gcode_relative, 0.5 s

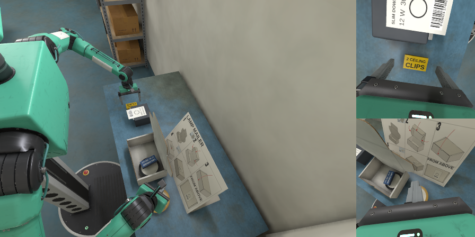R 443 -289 240, 50 45 -74, 66 -75 -1, 0. L 384 373 61, 1 -18 -98, -100 -4 0, 109. Base. Camera 384 -505 1039, 22 55 -81, 96 -28 8

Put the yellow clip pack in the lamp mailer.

T2 G91 G1 X-1.3 Y-2.2 Z-37.1 A0.0 B0.0 C-0.3 S108.9
